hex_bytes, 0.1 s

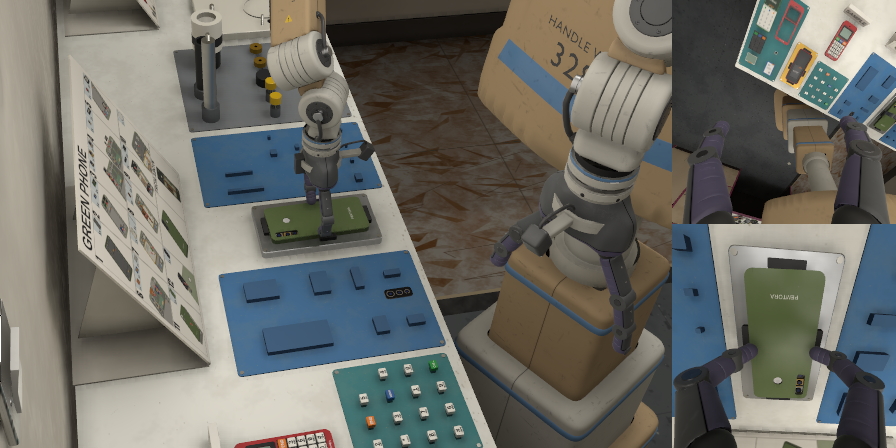R 32 1067 1128, 0 100 0, 26 0 -97, 58, tips 0 -38 139, 0 37 139. L 260 679 619, 0 100 0, -69 0 72, 126, tips 0 75 146, 0 -74 147. Base. Camera 1096, 4 69 72, 100 -6 0

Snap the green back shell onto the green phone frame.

803803823800800800A868008008008008008007FE7FA800800800800000800800800800800800800800800
